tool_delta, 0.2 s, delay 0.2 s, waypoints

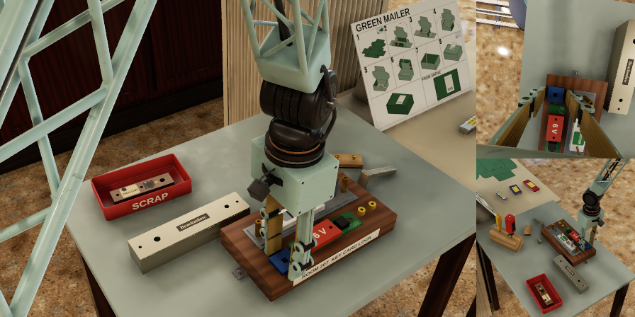R 84 708 600, 0 100 0, -56 0 83, 58. Base. Camera 778, 0 63 78, 100 0 0

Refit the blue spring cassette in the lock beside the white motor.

R500500500499500499480 B500500500
